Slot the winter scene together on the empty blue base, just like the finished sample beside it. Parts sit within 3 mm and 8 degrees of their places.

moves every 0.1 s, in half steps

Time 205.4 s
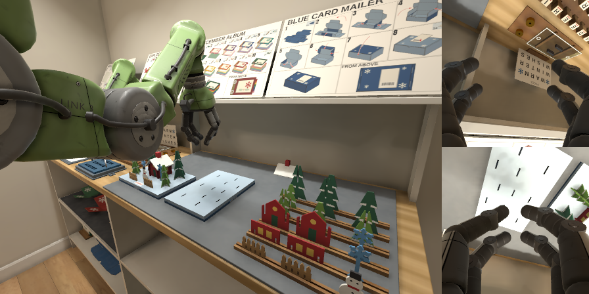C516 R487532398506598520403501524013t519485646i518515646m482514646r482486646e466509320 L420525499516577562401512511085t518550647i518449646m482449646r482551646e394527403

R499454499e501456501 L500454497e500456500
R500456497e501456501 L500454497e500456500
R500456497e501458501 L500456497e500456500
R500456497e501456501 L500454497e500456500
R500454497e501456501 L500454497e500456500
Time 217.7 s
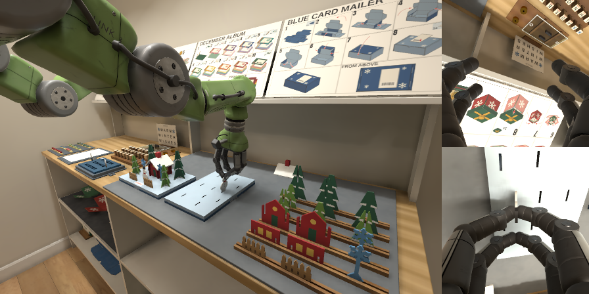C516 R505565403486598512422482559000t519496645i518507645m482505645r482496645e475496328 L412500489516577562401512511085t518550647i518449646m482449646r482551646e386500392

R510502490
R510502490
hold
R500500497
R494500503
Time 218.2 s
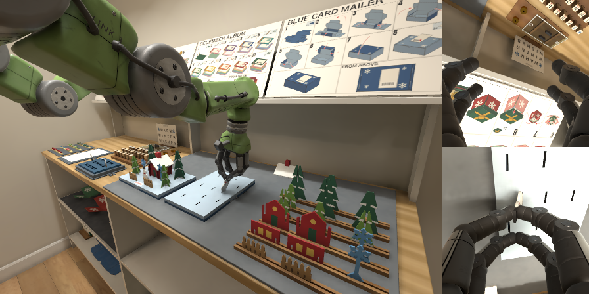C516 R506565402486598513422481559000t519495645i518507645m482505645r482496645e475496328 L412500489516577562401512511085t518550647i518449646m482449646r482551646e386500392

R489500506497500497500
R482498510491500489500
R479498513486500480500
R484498510489500486500
hold
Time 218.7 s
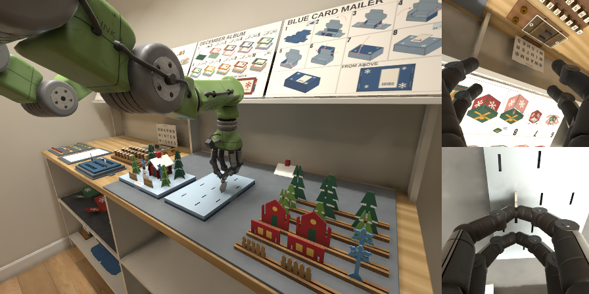C516 R503566404495600505420493560000t519495645i518507645m482505645r482496645e473495332 L412500489516577562401512511085t518550647i518449646m482449646r482551646e386500392

hold
hold
R499500499500500497500
R497502500497498494500
R497506500
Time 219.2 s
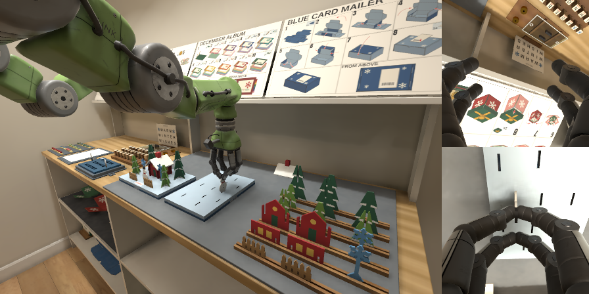C516 R503566405498600503420496560000t519495645i518507645m482505645r482496645e472495332 L412500489516577562401512511085t518550647i518449646m482449646r482551646e386500392

R499506499t500522486i500467478m500468478r500532478
R499504499t500508496i500487494m500488494r500512494
Rt500499500i500500501m500500501r500500501
Rt500499500i500501500m500501500r500499500
Rt500499499i500501499m500501499r500499499
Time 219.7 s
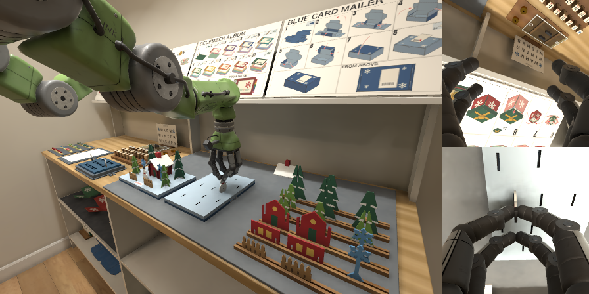C516 R502567405498600503420497560000t519493646i518509646m482507646r482493646e472495333 L412500489516577562401512511085t518550647i518449646m482449646r482551646e386500392

Rt500499499i500502499m500501499r500499499
Rt500495500i500504500m500504500r500496500
Rt500494501i500506501m500505501r500495501
Ri500504501m500505501r500495501
Ri500501501m500504501r500496501
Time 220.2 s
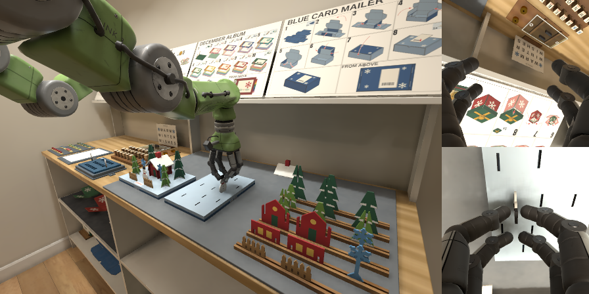C516 R502567405498600503420497560011t519487646i518515646m482512646r482488646e472495333 L412500489516577562401512511085t518550647i518449646m482449646r482551646e386500392

R500494497t500499501
R500476497
R501458496500498500500
R510458487500486500500
R516472476499472499500
